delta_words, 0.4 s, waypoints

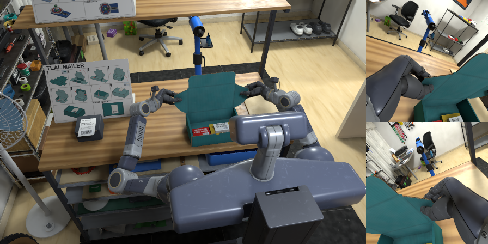R 271 877 1077, -89 42 17, 19 0 98, 0, tips 15 38 124, 21 53 125, 4 54 125, -12 54 122, -28 54 109. L -39 877 1039, 88 42 23, 25 0 -97, 1, tips 15 -37 125, 21 -52 126, 4 -54 125, -13 -53 122, -28 -53 109. Base. Camera 1926, -2 71 71, 100 2 0

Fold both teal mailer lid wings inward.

R right 0 tipaway 0t502517493i499493497m500495498r500498499l501499500 L right 1 close 1t501483494i499510496m500503499r501502499l501504500 B500500500
